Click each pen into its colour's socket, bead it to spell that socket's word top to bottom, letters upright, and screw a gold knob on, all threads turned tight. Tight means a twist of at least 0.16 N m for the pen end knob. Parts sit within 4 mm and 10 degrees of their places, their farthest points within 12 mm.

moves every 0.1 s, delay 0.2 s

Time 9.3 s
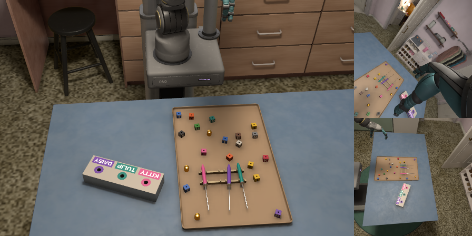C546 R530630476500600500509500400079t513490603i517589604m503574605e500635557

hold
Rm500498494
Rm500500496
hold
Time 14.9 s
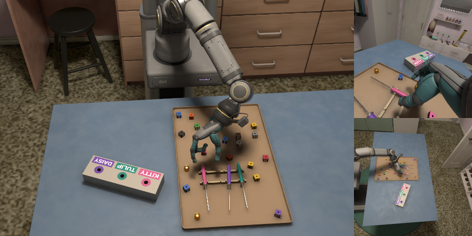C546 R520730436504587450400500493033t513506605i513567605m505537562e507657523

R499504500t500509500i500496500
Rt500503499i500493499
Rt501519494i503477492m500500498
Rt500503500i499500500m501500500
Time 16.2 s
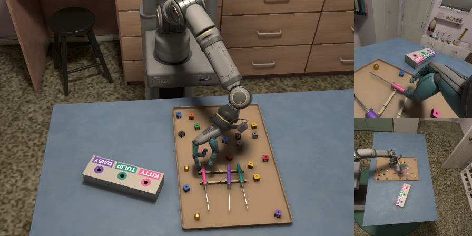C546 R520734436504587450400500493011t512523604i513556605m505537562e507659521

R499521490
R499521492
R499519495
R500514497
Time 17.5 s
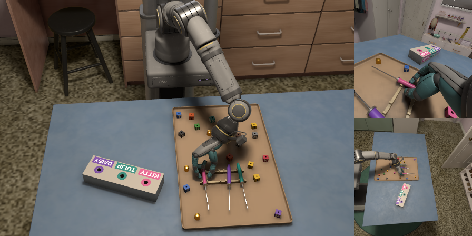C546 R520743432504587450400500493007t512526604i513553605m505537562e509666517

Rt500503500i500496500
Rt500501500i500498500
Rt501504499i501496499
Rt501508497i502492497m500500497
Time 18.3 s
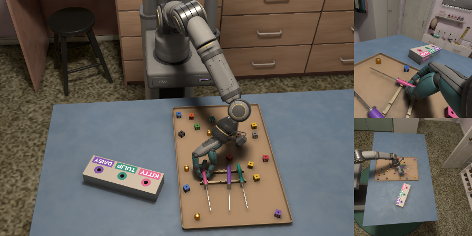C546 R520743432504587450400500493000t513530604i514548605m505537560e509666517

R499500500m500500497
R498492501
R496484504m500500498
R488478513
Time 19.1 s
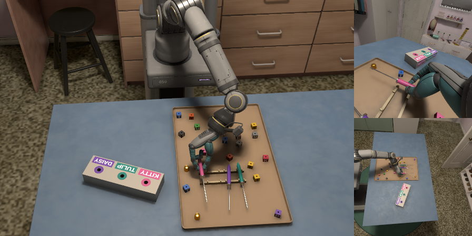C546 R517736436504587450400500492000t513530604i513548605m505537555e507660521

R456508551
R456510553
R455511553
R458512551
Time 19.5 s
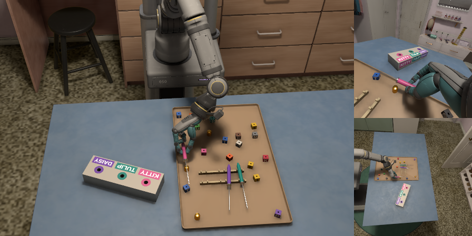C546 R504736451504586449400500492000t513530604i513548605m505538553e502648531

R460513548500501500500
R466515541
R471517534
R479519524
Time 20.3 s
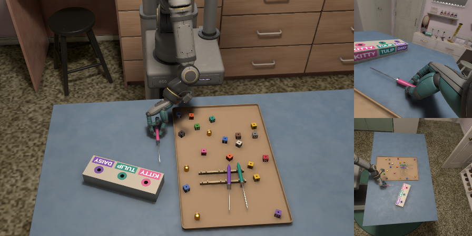C546 R484744474504586448400500493000t513530604i513548605m505538553e497640542

hold
hold
Rt500508498i501491497
Rt500503499i500497499
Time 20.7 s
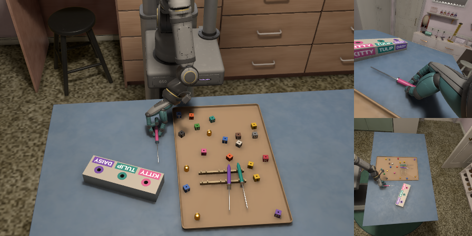C546 R483745475503586448400500493000t513530604i513548605m505538553e497641541

Rt500499500i500501500
Rt500499500i500501500
Rt500498500i500502500
Rt500498500i500503500
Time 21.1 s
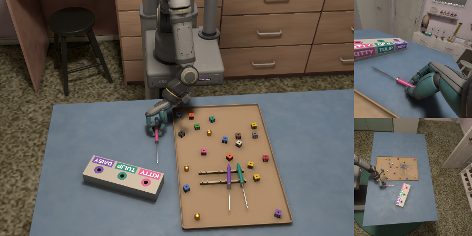C546 R483745475503586448400500493002t513529604i513549605m505538553e497641541

Rt500496500i500505500
R499502499t499495500i499505500
Rt499495500
Rt499496500i499503500
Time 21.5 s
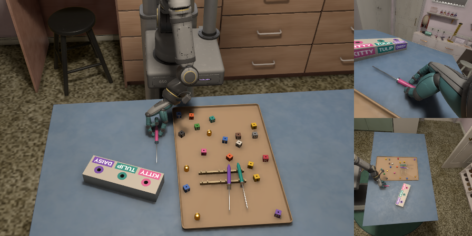C546 R483745475503586449400500493006t514527604i513552605m505538552e497641541

hold
hold
Ri500502501m500498510
Rt500504500i501497500m500498509
Rt500506499i501495499m500499504
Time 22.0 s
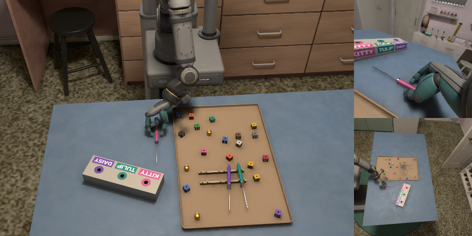C546 R483745475503586449400500493011t513523604i513555605m505538553e497641541

Rt500508499i501493498m500500497
Rt500505499m500500497
Rt499494502i499505502m500501503
Rt499492502i499507502m500501504
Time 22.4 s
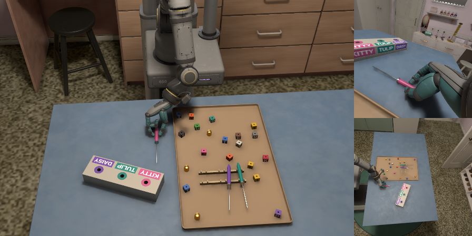C546 R483745475503586449400500493002t513529603i514550604m505536558e497641541

Rt499491502i499507502
Rt499493501i499503500m500500502
Rt498494501i499502500
R500499499501499500500
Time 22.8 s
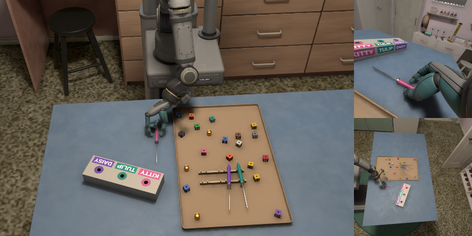C546 R483745475503586448400500493011t513523605i513556606m505537561e497641541

R500492498503499500500t498496500
R500484496506500500500i500499500
R499479494511501501500t500502500
R500479492516501501500t501504500
R500482490520501501500
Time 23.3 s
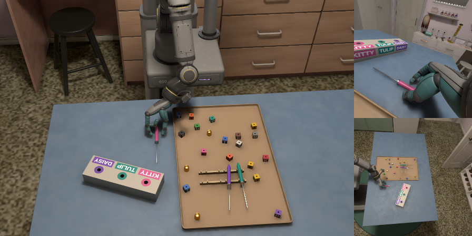C546 R483743475504587451400500493016t512519605i512557606m506537562e497640543

R501484489522501501500
R501486489524501501500
R502489489524501501500
R501493490523501500500
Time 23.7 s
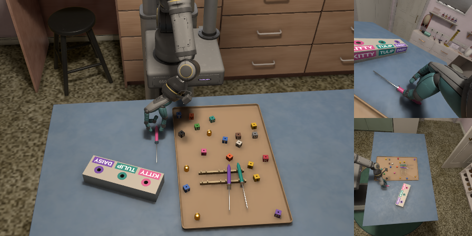C546 R483737472501595468400500494012t513522605i512556606m506537562e496639545

R501499492519500500500
R500507494514500500500
R500511496509500500500
hold
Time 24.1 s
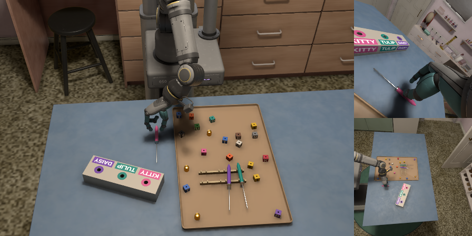C546 R484733470500600492400500495011t513522605i512556606m506537562e495642539

R500506499
hold
R499502500
hold
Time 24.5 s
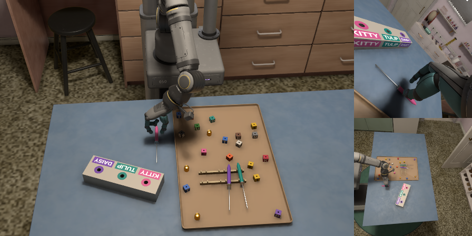C546 R484736469500600500400500495011t513522605i512556606m506537562e494644535

R499502500
R499507499
R500513499
R500519499
R500522499
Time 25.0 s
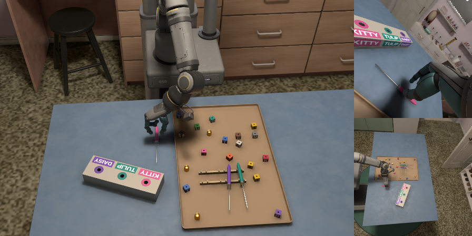C546 R484737469500600500400500495011t513522605i512556606m506537562e494645535

R499522500
R500520500
R500514500
hold
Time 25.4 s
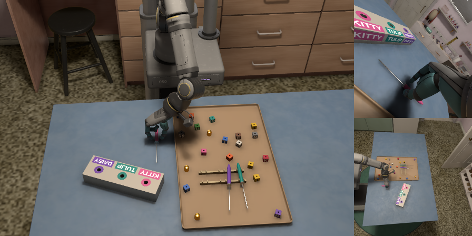C546 R484743469500600500400500495011t513522605i512556606m506537562e495647532

hold
hold
Rt500507500i501494500
hold
Rt500508499i500494500
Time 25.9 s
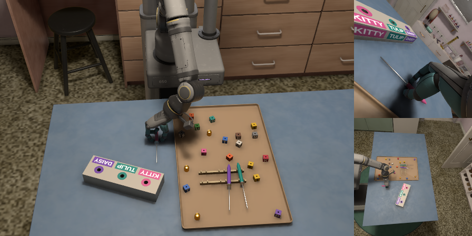C546 R484745469500600499400500495011t513523605i512556606m506537562e495648530

Rt500509499i500494500
Rt500508499i500494500
Rt500502499i500496499
Rt501506497i501494497m500500499
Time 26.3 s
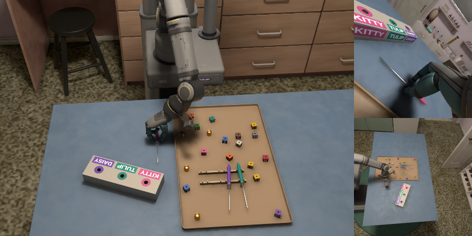C546 R484745469500600499400500495002t512528605i513549606m506537562e495648530

Rt501511496i502489496m500500497
R500503500501499500500t501514495i502487495
Rm500500497
Rm500500497
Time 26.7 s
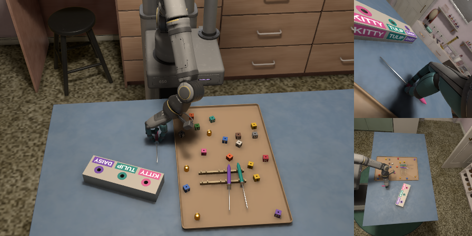C546 R483745469500600499400500495000t513530604i513548606m506537561e495648530

hold
Rt502512496m500500497
hold
R501498500499500500500
R501489500497501500500m500500498
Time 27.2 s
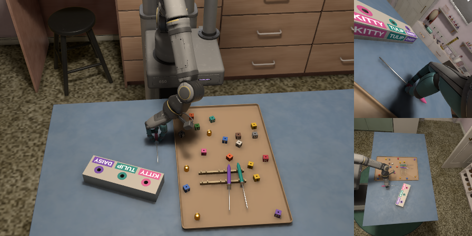C546 R483745469500600500400500495000t512530604i513548606m506537556e495648530

R500476498493501500500
R499465496489501500500
R498463491484501501500m500501498
R498468486480502501500
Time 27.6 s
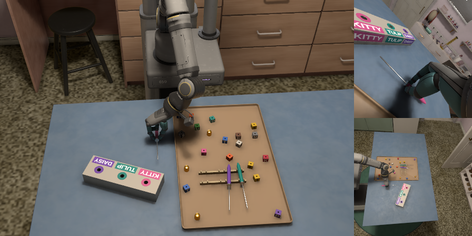C546 R484741469500600496400500495000t513530604i513548606m506537554e495646532

R497476481477502501500
R497483477476502501500
R496486475475502501500
R496488474474503502500
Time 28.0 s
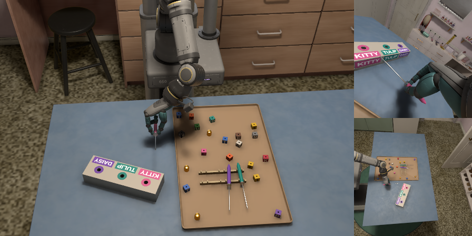C546 R483731464499597475400498497000t513530604i513548606m506538553e495642540

R497489474474503502500
R497489475474503501500
R497490474474502501500
R497489474473502501500
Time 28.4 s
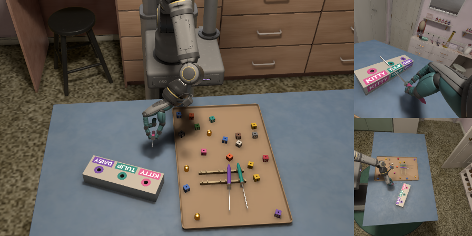C546 R482725454496584446400496502000t513530604i513548606m506538553e497641540

R497490474473502501500
R497490474473502501500
R497490473474502501500
R497490473474502501500
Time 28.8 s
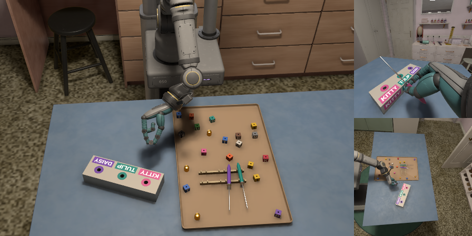C546 R481722446494568427400496505000t513530604i513548606m506538553e498642539

R496490473474503501500
R497490473473503502500
R497490473473502502500
R497490472473502502500
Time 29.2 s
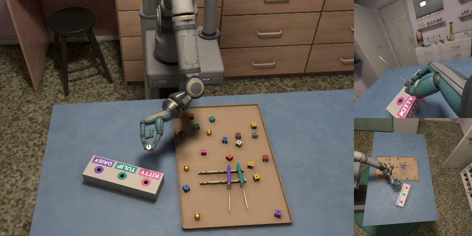C546 R480717437491545411400497509000t513530604i513548606m506538553e500646533

R496494473474502501500
R496502474475502501500
R497512479479502501500
R498521486485501501500
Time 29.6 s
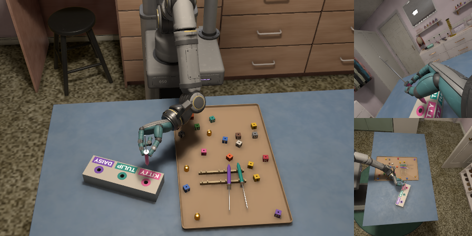C546 R479713428488518402401498512000t513530604i513548606m506538553e502653526

R499523492491501500500
R499517497495500500500
hold
hold
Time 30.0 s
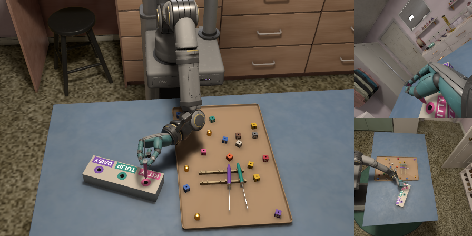C546 R479718423486501401401500514000t513530604i513548606m506538553e503663518

hold
hold
R498506500501500499500
R498510499502500498500
R497514499
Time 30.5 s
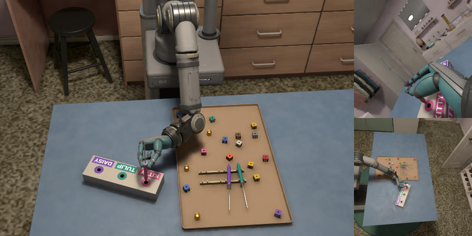C546 R479719423486500401401500514000t513530604i513548606m506538553e504665516

R498516499502500498500
R499517500
R499517500
R499517500
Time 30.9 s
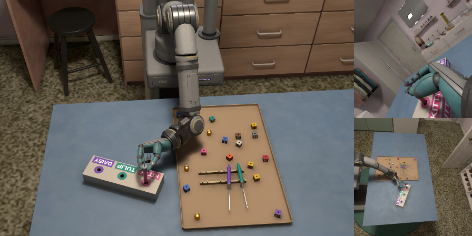C546 R478724423486502401401502514000t513530604i513548606m506538553e503667515

R499515500
hold
R500506500
R500503500
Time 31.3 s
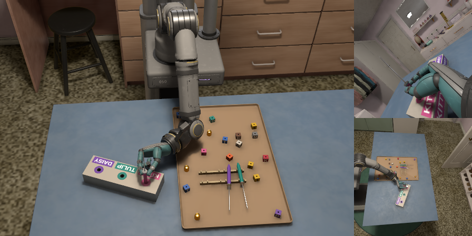C546 R478728423486503401401502514000t513530604i513548606m506538553e503669514

hold
hold
hold
Rt501506499i501493498
Rt499500500i500499500
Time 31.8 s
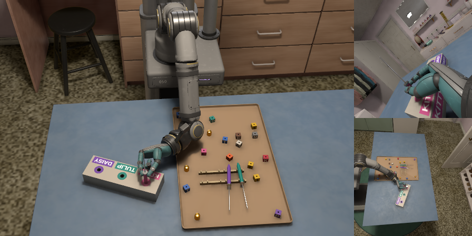C546 R478729423486503401401502514000t513530604i513548606m506538553e504670513

Rt500499500i500501500
Rt500499500i500502500
Rt500499499i500502499
Rt500498500i499503500
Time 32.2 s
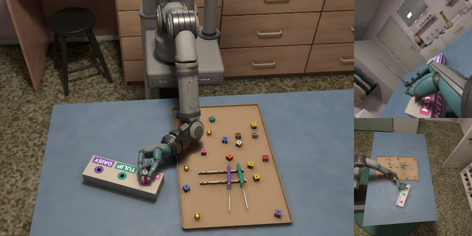C546 R478729423486503401401502514003t512528605i513549606m506538553e504670513

Rt500492500i499509500m500499504
Rt500490500i499511500m500499503
Rm500499506
Ri500504500
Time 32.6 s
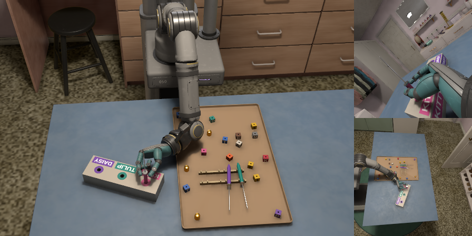C546 R478729423486503401401502514011t512523605i513555606m506537555e504670513

Rm500500505
Rm499500504
hold
hold
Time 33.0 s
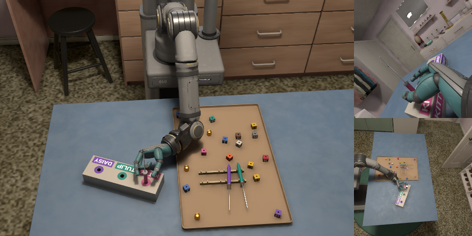C546 R478729423486503401401502514019t512517604i512561606m506537560e504670513

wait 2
R500499504
R501496512502499500500
R502492518506498500500
R501490518511497501500
R500490514516496501500
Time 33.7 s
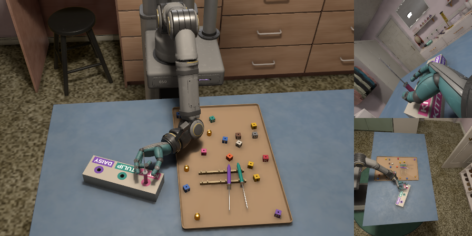C546 R478728425487504401401502513019t512517604i513561606m505536562e504669514

R499492508520494502500
R498493503522493501500
R497494500523493502500
R497494498524493501500
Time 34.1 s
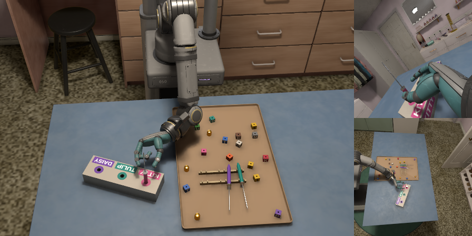C546 R479725429491520402400498508019t512517604i513561606m505536562e502660519

R497494498524493502500
R497493498524493501500
R498493498524493502500
R498494498524493501500
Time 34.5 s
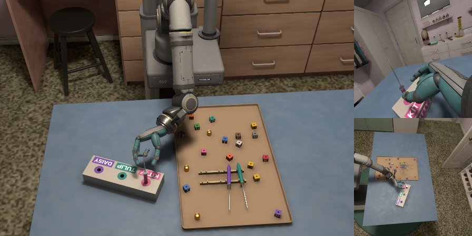C546 R478724429498545411400495500019t512517604i513561606m505536562e500653525

R498494497524493501500
R498494497523492501500
R498495497524492502500
R498495497524492502500
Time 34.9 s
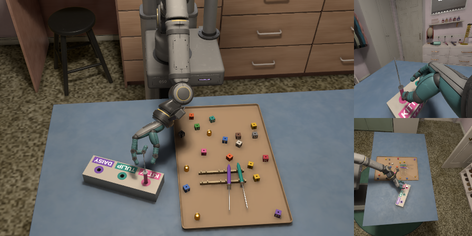C546 R478722429503566425400495492019t512517604i513561606m505536562e498649529

R498495497524492502500
R498495497523493501500
R498496497522493501500
R498497497520494501500
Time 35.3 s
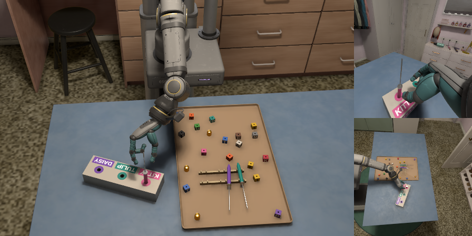C546 R477721428507583445402496482019t512517604i513561606m505536562e494648530

R498498498516495501500
R499499499511496501500
hold
R500501500503499500500
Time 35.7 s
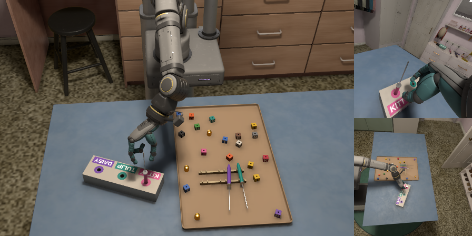C546 R477720428508593464403499475019t512517604i513561606m505536562e490651527

hold
hold
hold
hold
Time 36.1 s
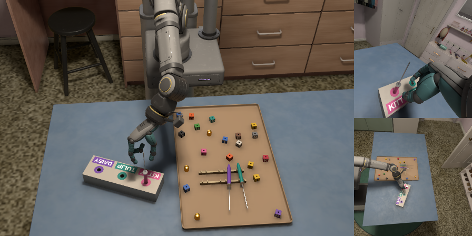C546 R477720428509594467403500474019t512517604i513561606m505536562e490652526

Rt500497501i501504501m500500504
Rt500489501i501513501m500501517
Rt501480500i503519500m499519535
Rt501477498i506521498m500547537
Rt501482498i506515498m501546524
Rt500490498i504508498m502535507
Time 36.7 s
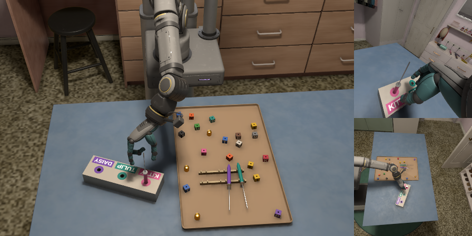C546 R477720428509594467403500474037t512507606i514574607m504539582e490652526

hold
hold
hold
hold
